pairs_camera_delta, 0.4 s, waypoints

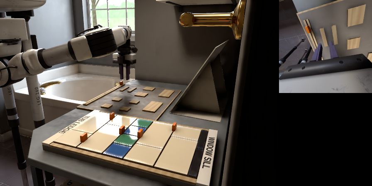R -76 -81 1125, 0 95 30, 92 12 -38, 23. Base. Camera 339, 0 -95 -30

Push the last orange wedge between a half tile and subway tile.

position x=-25 y=-11 z=+67 rotation rx=+0.2 ry=+0.0 rz=-0.1 | base forward=+0 left=+0 turn_left=+0.0
